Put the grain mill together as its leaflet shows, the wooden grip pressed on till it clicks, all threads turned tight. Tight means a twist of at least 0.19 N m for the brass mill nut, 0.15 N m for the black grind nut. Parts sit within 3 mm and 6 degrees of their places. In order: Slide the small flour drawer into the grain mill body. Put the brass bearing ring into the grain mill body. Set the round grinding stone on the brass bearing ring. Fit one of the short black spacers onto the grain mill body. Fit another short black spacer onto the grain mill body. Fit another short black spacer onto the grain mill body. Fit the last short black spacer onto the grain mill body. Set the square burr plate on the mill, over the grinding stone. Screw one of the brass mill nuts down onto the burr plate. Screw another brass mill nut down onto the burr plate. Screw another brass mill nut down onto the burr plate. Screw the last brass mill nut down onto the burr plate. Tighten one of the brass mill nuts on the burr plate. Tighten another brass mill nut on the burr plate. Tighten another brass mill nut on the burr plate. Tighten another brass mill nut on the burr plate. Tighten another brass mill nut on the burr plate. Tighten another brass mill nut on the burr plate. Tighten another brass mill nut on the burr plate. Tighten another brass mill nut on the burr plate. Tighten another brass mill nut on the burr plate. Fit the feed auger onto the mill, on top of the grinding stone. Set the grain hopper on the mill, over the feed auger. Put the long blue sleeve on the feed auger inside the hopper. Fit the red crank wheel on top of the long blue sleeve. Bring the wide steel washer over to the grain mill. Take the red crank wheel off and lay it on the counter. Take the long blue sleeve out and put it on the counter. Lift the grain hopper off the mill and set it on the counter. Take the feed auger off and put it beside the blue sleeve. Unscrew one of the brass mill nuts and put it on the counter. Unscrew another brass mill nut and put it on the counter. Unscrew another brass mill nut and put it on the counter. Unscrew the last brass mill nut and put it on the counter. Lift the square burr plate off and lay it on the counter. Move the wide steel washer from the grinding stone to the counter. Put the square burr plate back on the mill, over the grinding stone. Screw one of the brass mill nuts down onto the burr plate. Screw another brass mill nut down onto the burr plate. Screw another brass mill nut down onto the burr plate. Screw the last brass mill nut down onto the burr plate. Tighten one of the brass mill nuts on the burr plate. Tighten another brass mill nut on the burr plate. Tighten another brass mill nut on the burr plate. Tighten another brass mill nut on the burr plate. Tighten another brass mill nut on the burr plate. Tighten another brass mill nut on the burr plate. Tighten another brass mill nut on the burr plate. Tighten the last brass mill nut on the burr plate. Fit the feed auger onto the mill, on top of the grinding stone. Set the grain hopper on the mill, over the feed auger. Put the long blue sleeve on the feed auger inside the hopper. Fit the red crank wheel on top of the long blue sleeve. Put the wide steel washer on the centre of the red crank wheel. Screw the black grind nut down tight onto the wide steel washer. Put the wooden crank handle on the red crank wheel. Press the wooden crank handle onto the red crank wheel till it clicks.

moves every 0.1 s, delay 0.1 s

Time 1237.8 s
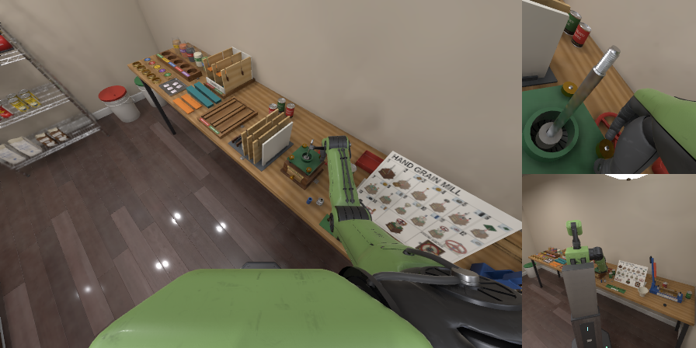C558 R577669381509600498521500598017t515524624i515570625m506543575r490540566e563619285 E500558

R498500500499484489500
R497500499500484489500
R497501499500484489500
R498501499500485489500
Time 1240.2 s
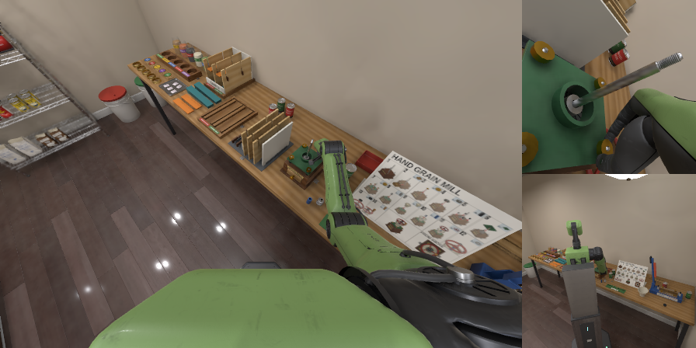C558 R576669381536593507482499598007t515531624i516563625m507544570r490540562e561622281 E500558

R502499501499515511500
R502500500500515511500t504531487m500500497r500501497
R502500500501516511500
R502500500501516511500t505531487m500500497r500501498
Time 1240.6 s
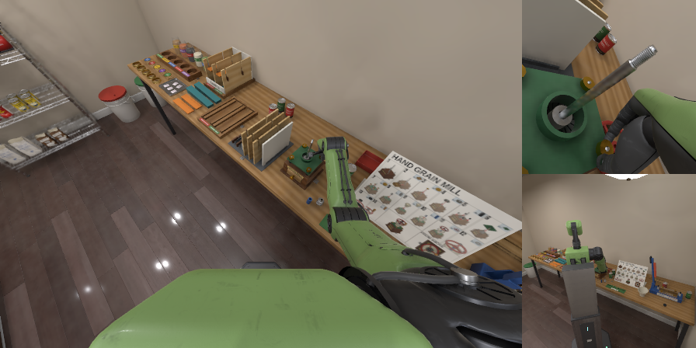C558 R576669381521598499504500600008t515530624i516562625m507544567r490541559e562620284 E500558

R502500500501516510500
R503500500502516510500
R502500499503516510500m500501498r500501499
R502500499504515510500
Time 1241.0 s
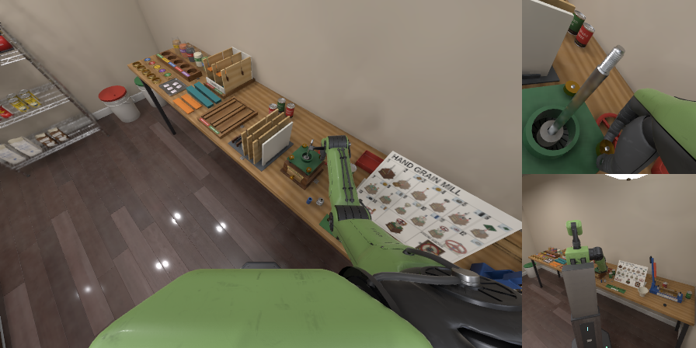C558 R577669381505600498527500596008t515530624i516562625m507544564r490542557e563619285 E500558

R502500499504515510500
R502500499505515510500
R502500498506515510500
R502500498506515510500
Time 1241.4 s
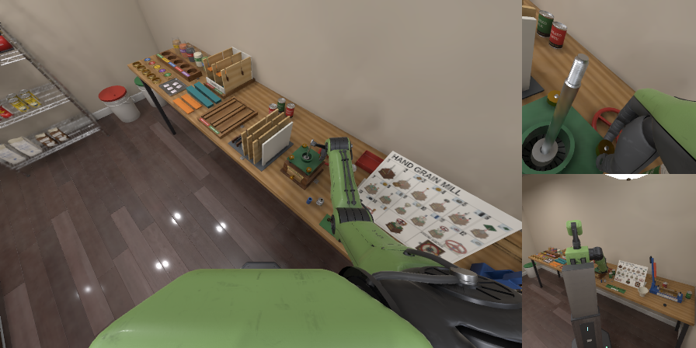C558 R577669381491600505548500588008t515530624i516562625m507545563r490543556e565620283 E500558

R501500498507515510500
R501500498508514510500t505532486i505469485r500501500
R501500498508512509500
R501500498505508506500
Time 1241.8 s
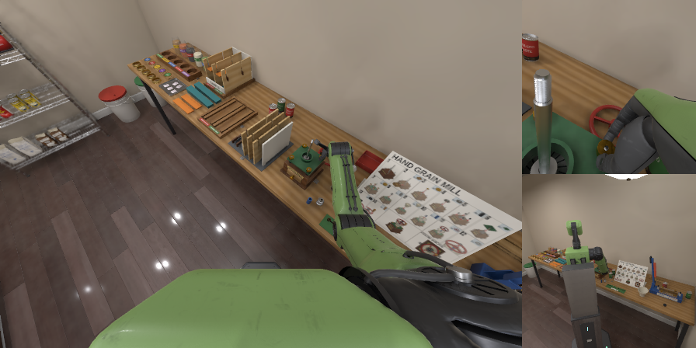C558 R577669381479596518565500576008t515530624i516562625m507545562r490543556e566622279 E500558

hold
hold
Rt504524491i503476490
Rt502509498i501491498
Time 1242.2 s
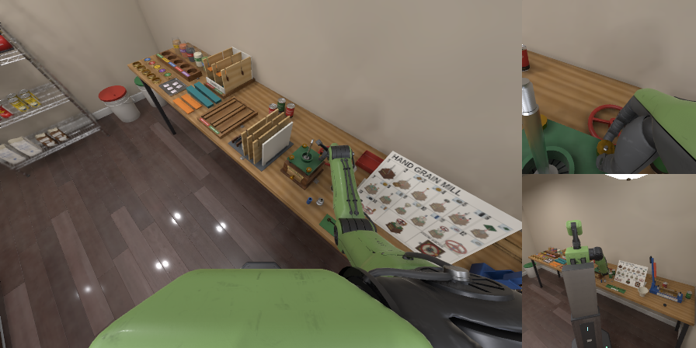C558 R577669380476594524571500571008t515531624i516562625m507545562r490543556e566623277 E500558

Rt500499500i501501500
Rt499498500i501502500
Rt499497500i500503500
Rt499497500i500503500
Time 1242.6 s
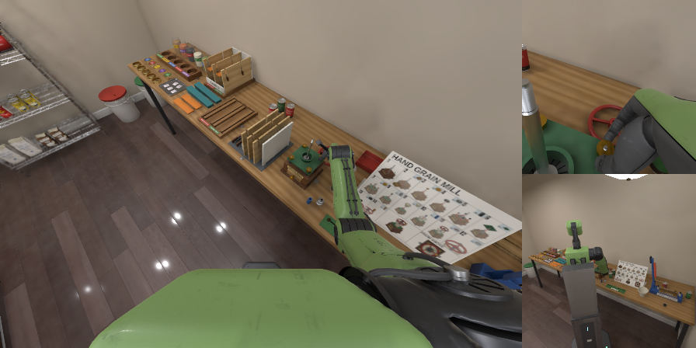C558 R577669381476594524570500571011t516528624i516564626m507545562r490543556e566623277 E500558

Rt500496500i500505500m500499505r500498504
Rm500499506r500497506
Ri499502500m500501507r500497507
Rm500500506r500499505
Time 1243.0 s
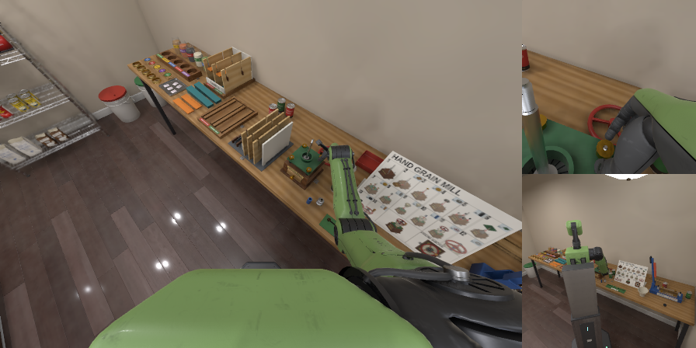C558 R577669380476594524571500571017t515524624i516569626m507544566r490541559e566623277 E500558

R499500501500499499500m499500505r500500504
R499500501497495496500m499499504
R499499502493490492500
R498499502492486490500m500500501r500500501
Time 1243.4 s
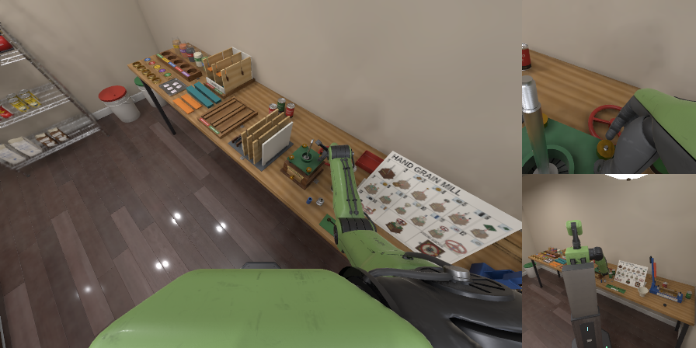C558 R577669381477595522568500573018t515524624i515570626m506544573r490540565e566623278 E500558

R498499503492485490500
R498500502493485490500
R499499502494485490500
R498500500495485490500
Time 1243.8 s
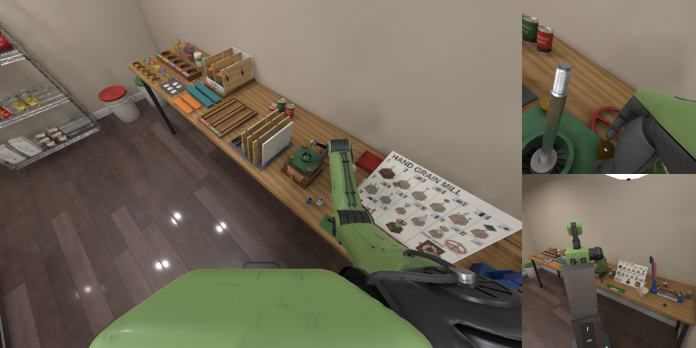C558 R577669381489599507552500586018t515524624i515570626m506543574r490540566e565620282 E500558

R498499501496485490500
R498500501496485490500
R498500501497484490500
R497500500497484490500
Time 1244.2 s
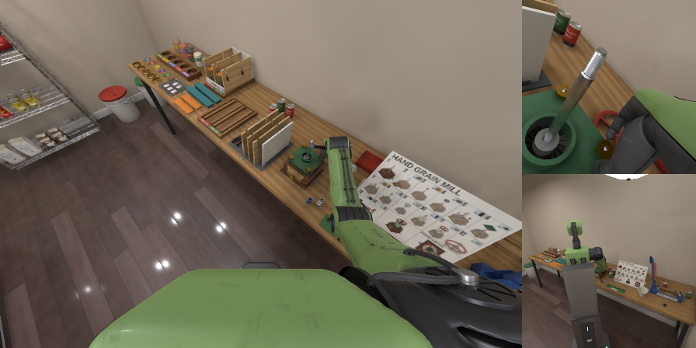C558 R577669381504600499529500596018t515524624i515570626m506543574r490540566e563619285 E500558

R497500499498484490500
R498500500499484490500
R498500499499484489500
R498500499499485489500
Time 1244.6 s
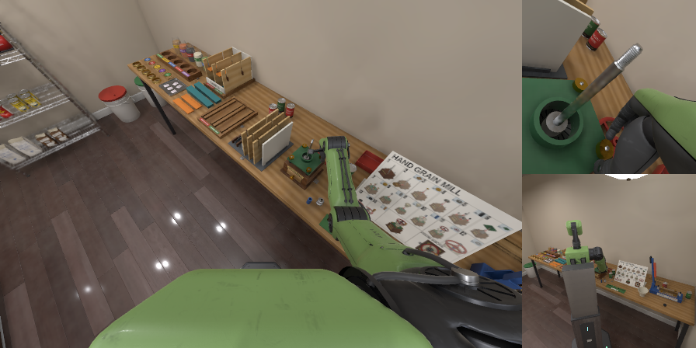C558 R577669381518598499509500600018t515524624i515570626m506543574r490540566e563620284 E500558

R498501499500485489500
R497501499501485489500
R497500499502486490500
R498500499501491493500
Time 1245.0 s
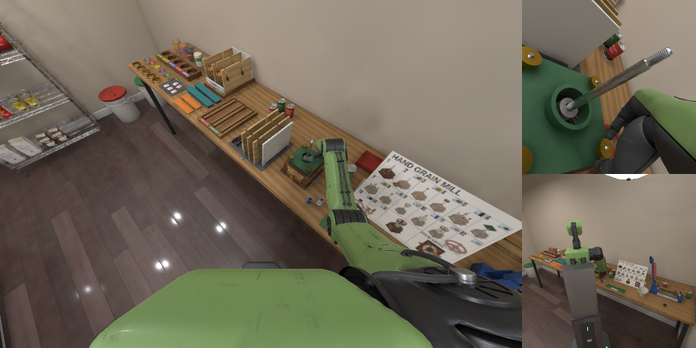C558 R576669381533594505486500599018t515524624i515570626m506543574r490540566e562621282 E500558

hold
R500500500500500500500
hold
Rt500504500i500495500
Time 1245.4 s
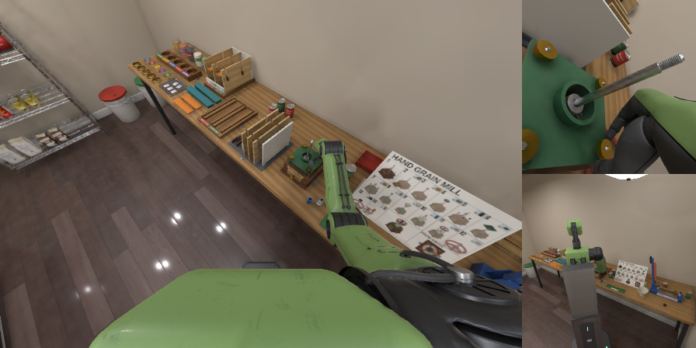C558 R576669381538592509478500598018t515524624i515570626m506543574r490540566e561622281 E500558

R500500500i500494500
Rt500504500i500494500
Rt500504500i500494500
Ri500498499
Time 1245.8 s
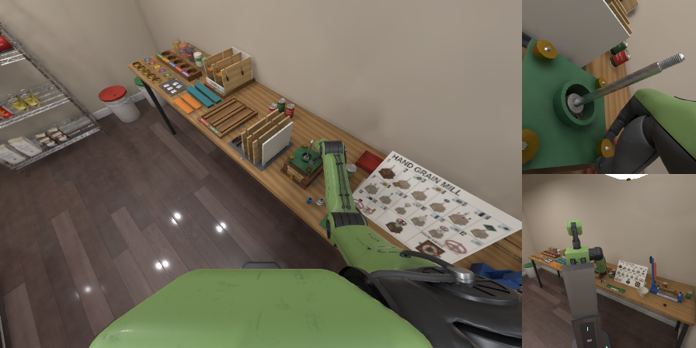C558 R576669381538592509478500598011t515528624i515565626m506543574r490540566e561622281 E500558

Rt500499500i500497499
Rt501511497i502486496m500500499r500500499
Rt502524492i504474490m500500497r500500497
R500500500500501501500t503532486i506466484
R500500500499506505500t503531487m500500497r500500497
R501499500499512509500t503531486i507467484m500500497r500500497
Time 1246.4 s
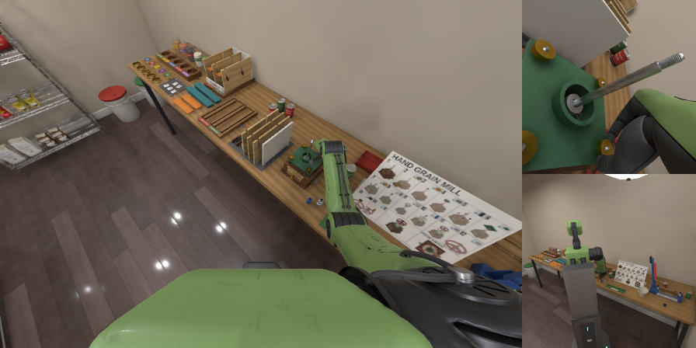C558 R576669381537593508480500598007t516530624i515562625m506544571r490540563e561622281 E500558

R501499501499515511500t503531487m500500497
R501499501499515511500m500500497r500500497
R502499500500515511500
R502499500500516511500t506532486m500500497r500501497
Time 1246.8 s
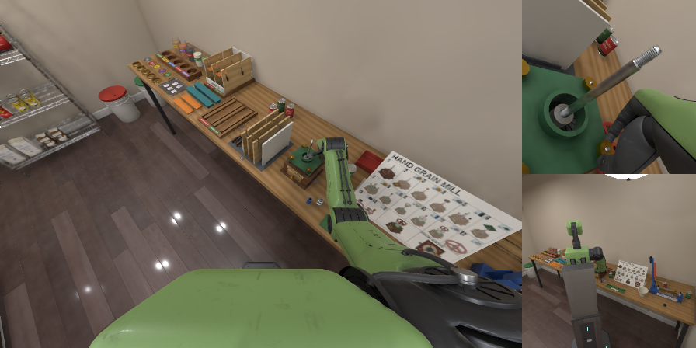C558 R576669381523597500501500600008t513530624i515561625m506544568r490540560e562620284 E500558

R503499500501516511500
R503500499502516510500m500500497r500501498
R502500499502516510500
R502500499503516510500t506532486i506468485m500501498r500501498
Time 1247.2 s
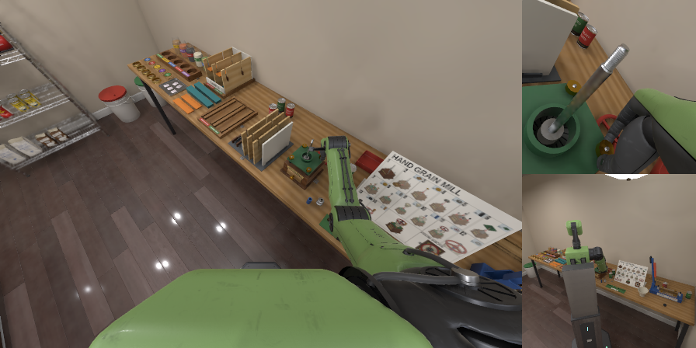C558 R577669381506600499527500596008t514530624i515561625m506544564r490542557e564619285 E500558

R502500499503516510500
R502500499504515510500
R501500499505515510500
R501500498506515510500
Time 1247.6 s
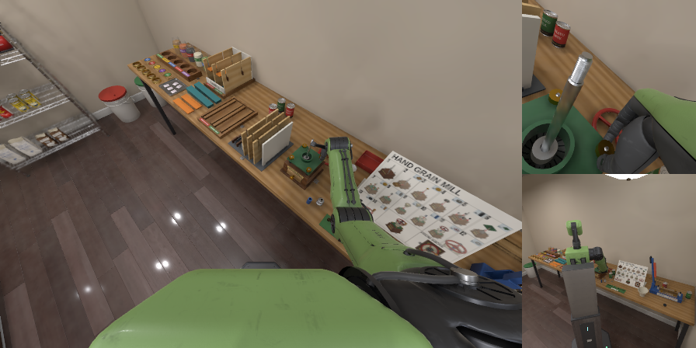C558 R577669381491599505548500588008t513530624i516562626m506545563r490542556e565620283 E500558

R501500498506515510500
R501500498507515510500
R501501498508514510500t508531486m500500499r500501500
R501501498508512509500
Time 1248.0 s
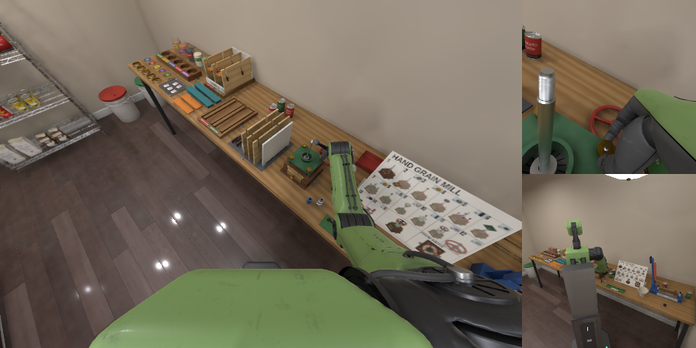C558 R577669381480597516564500577008t513531624i516562626m506545563r490542556e565622280 E500558

R501500498505508506500
hold
hold
hold
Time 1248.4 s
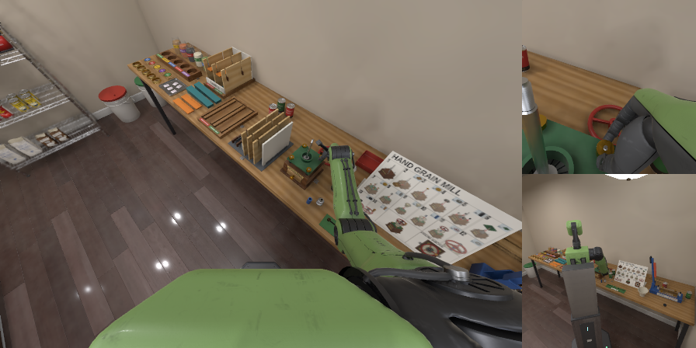C558 R577669380476594524571500571008t515530624i516562626m506545562r490543556e566623277 E500558

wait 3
R499499500
hold
Rt508531486
hold
Rt504517495i502483494
Rt499500500i500499500
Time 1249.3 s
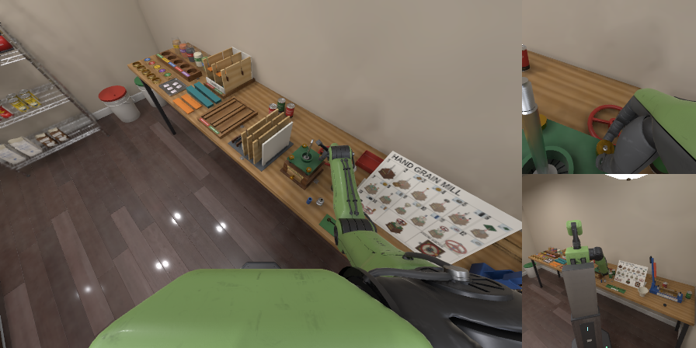C558 R577669380476594524570500571008t516530624i516562626m506545562r490543556e566623277 E500558

Rt499499500i500501500
R499500500t499498500i500502500
Rt500497499i500503499
Rt500493500i500508500m500500502r500499502
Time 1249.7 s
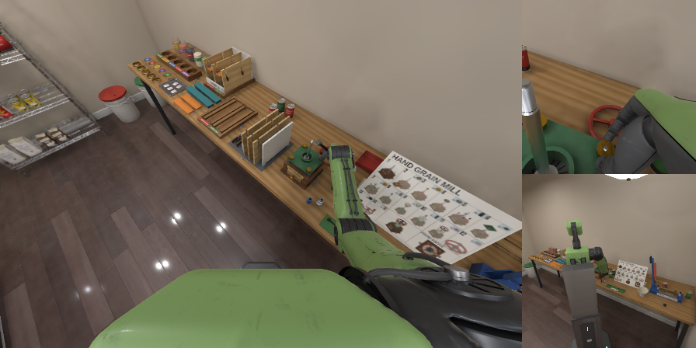C558 R577669381476594524570500571012t514528624i516565626m506545562r490543556e566623277 E500558

Rt501495500i500507499m500499506r500499505
Ri499504500r500499505
Rm500500506r500499505
Rm500500506r500499505
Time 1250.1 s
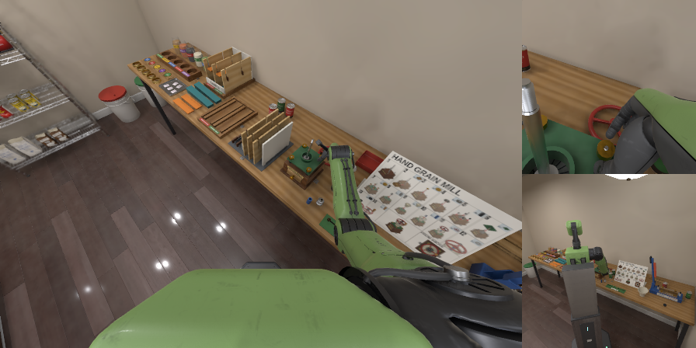C558 R577669381476594524570500571020t515523624i515571625m506544568r490542560e566623277 E500558

R500499500r500499504
R500497500i500499500m500499503r500499503
R500489500m500500502r500499502
R499476499500501499500
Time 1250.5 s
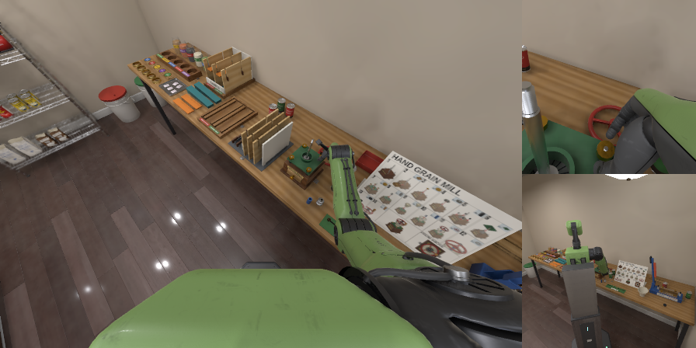C558 R577668381476594524571500571020t515522624i515571626m506543573r490541565e566623277 E500558

R496470498499497497500
R490472497498491494500
R486477496497487491500
R485482496497485490500
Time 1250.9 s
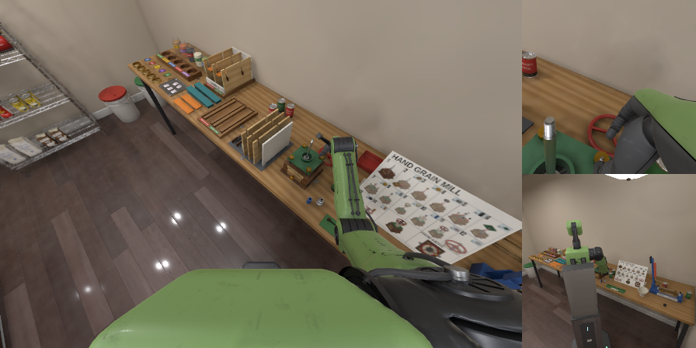C558 R575657380480596521565497576020t515522624i515571626m506544574r490540566e567623277 E500558

R486485495497485490500
R487486495497485490500
R487485494497485490500
R487485494498484490500
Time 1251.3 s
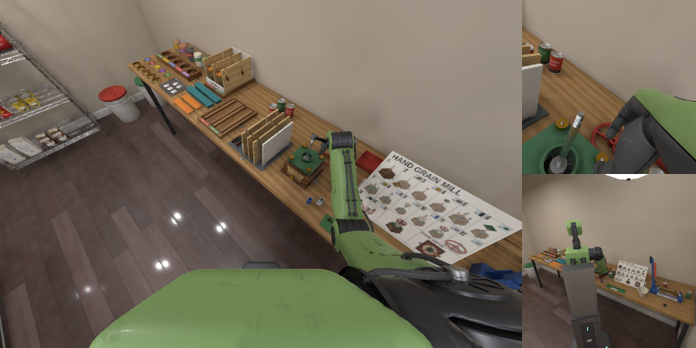C558 R570651377491599513546492589020t515522624i515571626m506544574r490540566e564624277 E500558

R487485493498484489500
R488485493498485489500
R489484492498485490500
R490485492498486490500
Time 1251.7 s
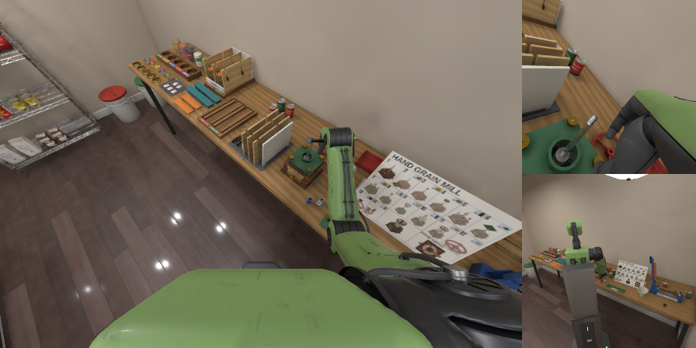C558 R565643373506599510520489597020t515522624i515571626m506544574r490540566e561625276 E500558

R490485492498485489500
R491485491498485489500
R491484491498485489500
R491484491498486489500
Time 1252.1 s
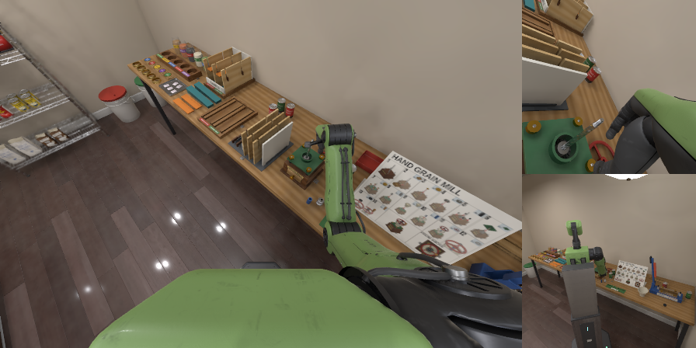C558 R562638370518598510500490599020t515522624i515571626m506544574r490540566e559625276 E500558

R492484491498486489500
R493485490499486489500
R493485490499485489500
R493486489499485489500
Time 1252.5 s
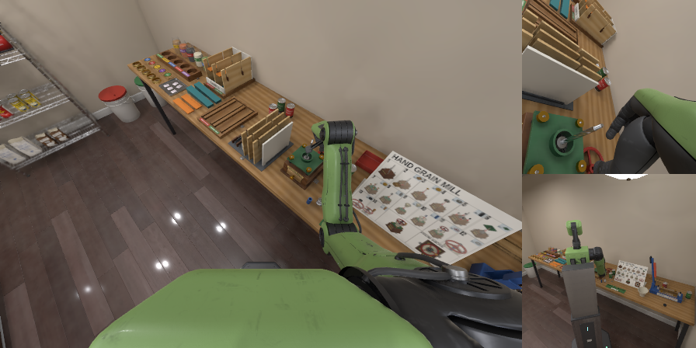C558 R560630366533593514475494597020t515522624i515571626m506544574r490540566e556626276 E500558

R494495490499486490500
R495513492499488491500
R497532495499491493500
R498546497500495497500
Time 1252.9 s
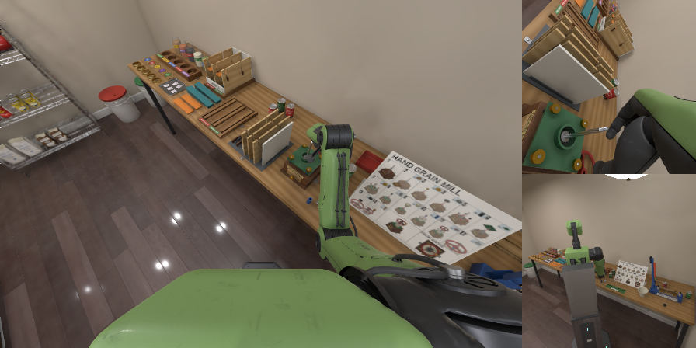C558 R558634362542589520458500591020t515522624i515571626m506544574r490540566e554628271 E500558

R499553499500498499500
R499553499500499500500
R499547499500499500500
R499538500
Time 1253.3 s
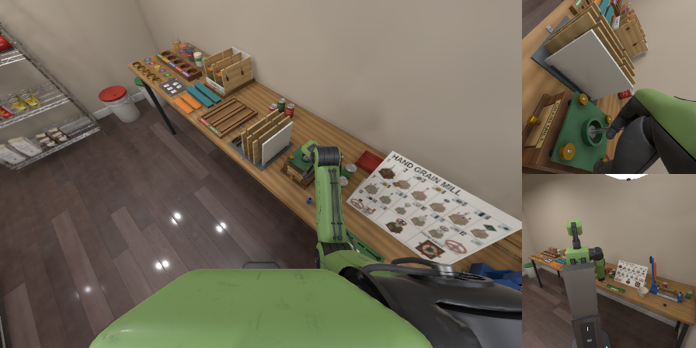C558 R558653362542588520456500590020t515522624i515571626m506544574r490540566e553631264 E500558

R499524500
R500511500
hold
hold
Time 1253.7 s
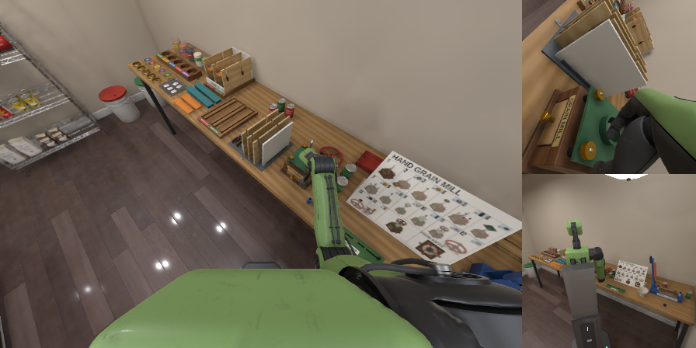C558 R558662362542588521455500589020t515522624i515571626m506544574r490540566e553632260 E500558

R499499500
hold
R499501500
R500509500
R500516500500500500500
R500518500
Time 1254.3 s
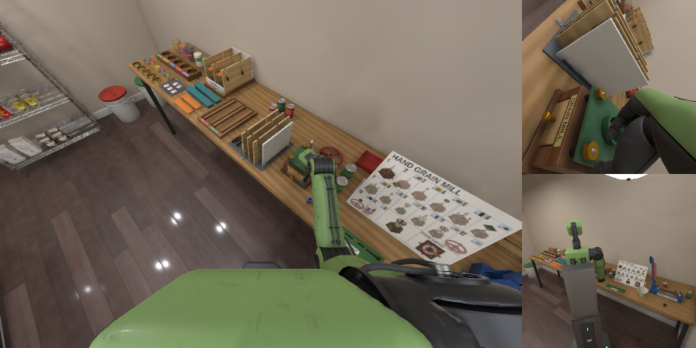C558 R558665362542589521455500589020t515522624i515571626m506544574r490540566e553632260 E500558

R500514501
R500508500
R500503500
hold
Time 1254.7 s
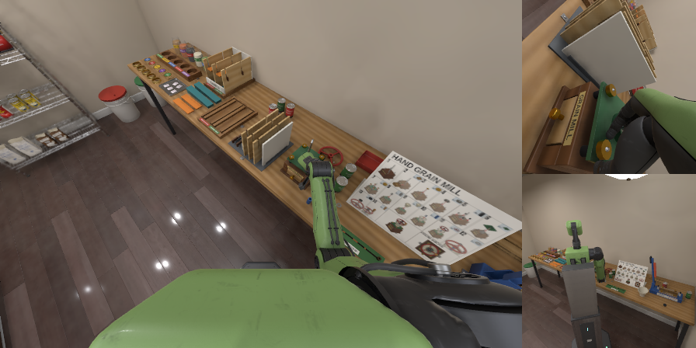C558 R558669362541589521455500589020t515522624i515571626m506544574r490540566e553633259 E500558

hold
Rt500503501i500495500
Rt500504501i500494500
Ri500494500
Rt499505500i500494500
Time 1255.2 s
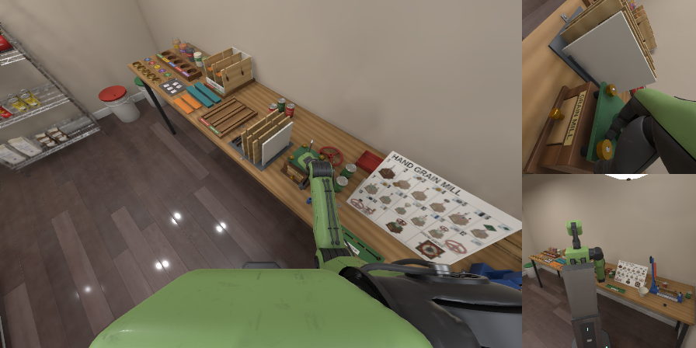C558 R558669362541589521455500589016t515524625i515567626m506544574r490540566e553633259 E500558

Rt500506500i501494500
Rt500506500i500498500
Rt501512497i502486496m500500499r500500499
Rt502524491i504475490m500500497r500500497
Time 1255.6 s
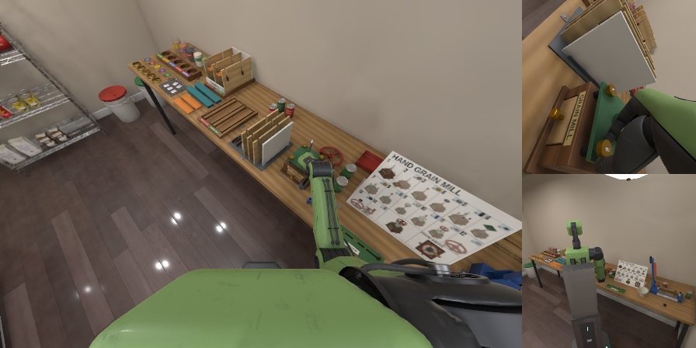C558 R558669362541589521455500589011t515528625i515564626m506544574r490540566e553633259 E500558

Rt504533485i507465483
R500499501498505504500m500500497r500500497
R500498501496511509500t504534485i507466483m500500497r500500497
R500498502496514511500t504533486i507466483m500500497
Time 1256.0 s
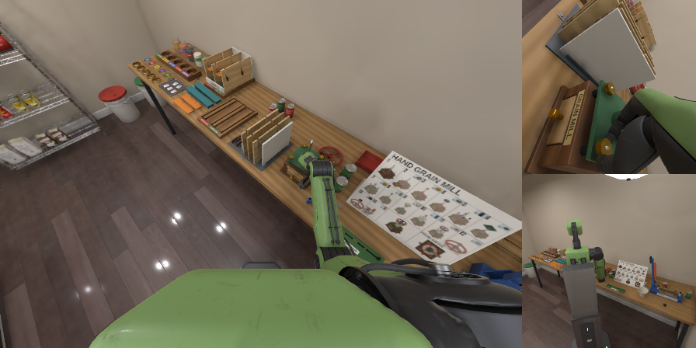C558 R558669362539590518459500591008t515530624i515562626m507544571r490540563e553632260 E500558

R500498501497515512500m500500497r500500497
R500498501497515512500
R501498501497515511500m500500497r500501497
R501498501498515511500
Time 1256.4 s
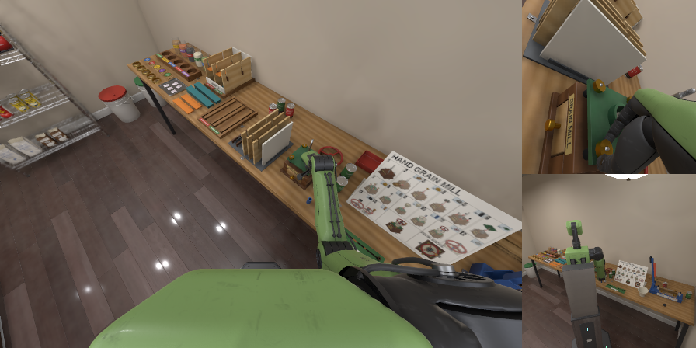C558 R558669362526596506480499598008t514530624i515561625m507544568r490540559e554631264 E500558

R502498501499516511500t506534485m500500497r500501498
R502499500500516511500
R502499500500516510500t509534485i507468484m500500497r500501499
R502499500500515510500
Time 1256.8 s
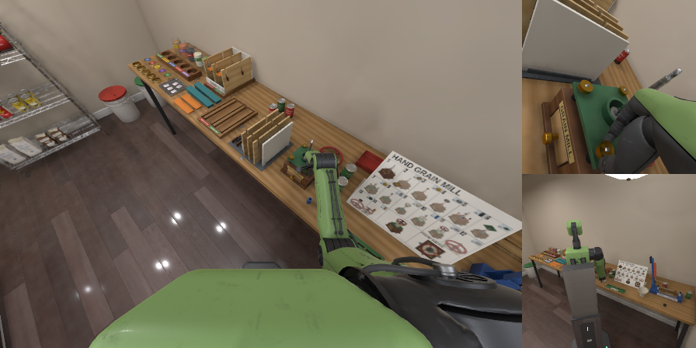C558 R558669363509600500505499600008t510530624i516561625m507544564r490542557e556630266 E500558

R503499500501515510500
R503499499502516510500t512534485m500501500r500501499
R503499499503516510500
R502499498503515510500
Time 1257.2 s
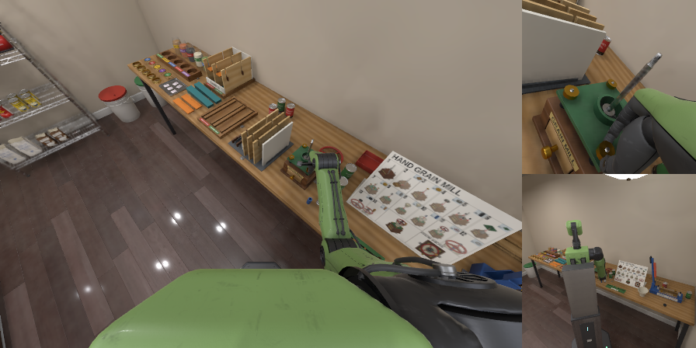C558 R558669363494600502527499596008t509530624i515561625m507545563r490543556e557630265 E500558

R502499498504515510500
R503500498504515511500t514534485
R503500498505514510500
R502500498503509506500
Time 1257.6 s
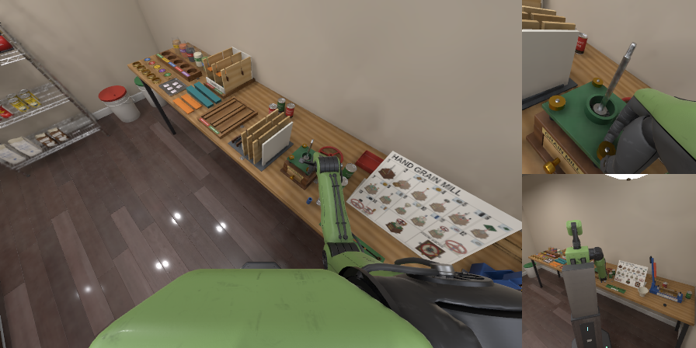C558 R559669363481598511547499588008t509530624i515561625m507545563r490543556e559631262 E500558

Rt516534485i507469485
hold
R501499499500501500500
hold
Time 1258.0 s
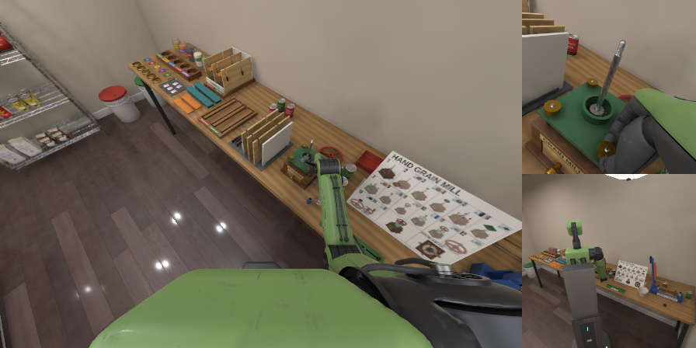C558 R559669362479597512549500587008t511530624i515561625m507545563r490543556e559631261 E500558

hold
Rt512527490i505476490
Rt504509498i501491498
Rt500499500i500501500
Rt500498500i500502500
Rt501497500i500502500
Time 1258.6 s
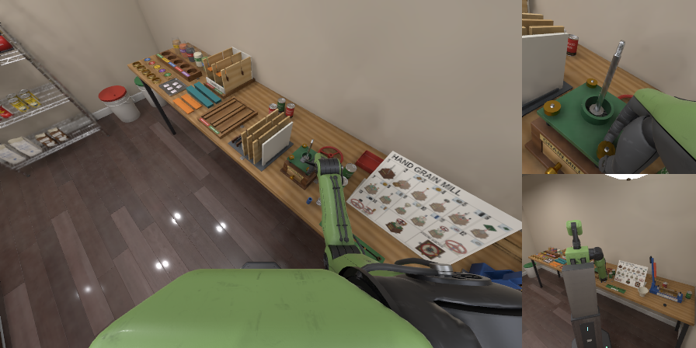C558 R559669362479597512550500587011t510528624i515563626m507545563r490543556e559631261 E500558

Rt501496500i500503500
R500500500t502494500i500506499m500498503r500498504
Rt503497500m500499503r500499505
Rm499498508r500499505
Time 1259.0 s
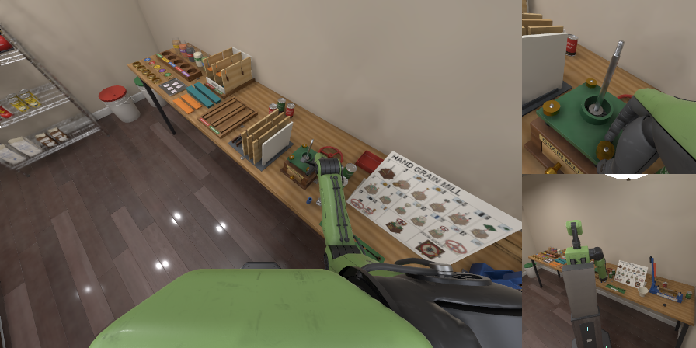C558 R559669362479597512550500587018t512523624i515568625m507544565r490542558e559631261 E500558

Rt502501500i500501500m499499507r500499506
R500500500500499499500m500500506r500499505
R499500500498494496500m500500502r500499504
R499500501495489492500t501500500m500501502
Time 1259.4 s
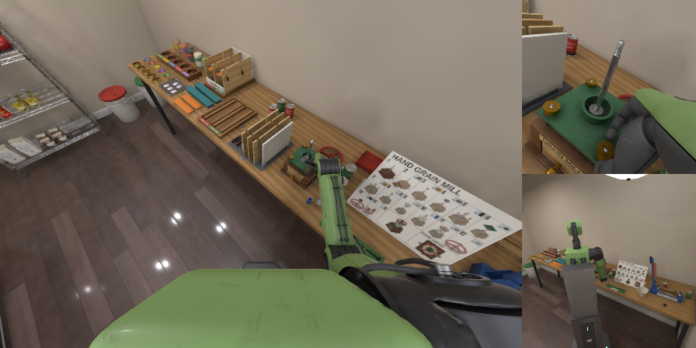C558 R559669362479597512550500587018t514524624i515571625m506543572r490541564e559631261 E500558

R498499502495486490500
R498499502496485489500
R498500501496484489500m500500501
R498500500497484490500
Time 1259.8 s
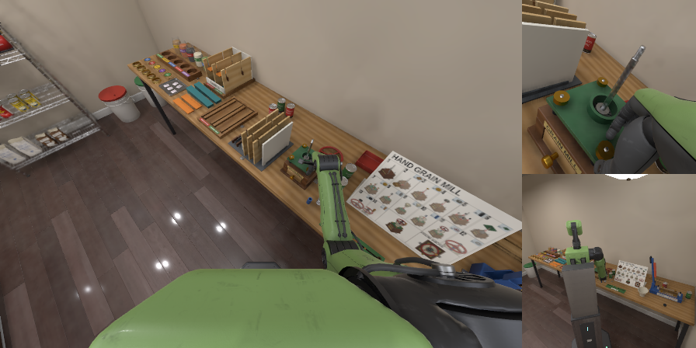C558 R559669362491600503533500595018t515524624i515570625m506543573r490540566e558630264 E500558

R498499500498485490500
R498500500498485490500
R497500500499484490500
R497501500500484490500
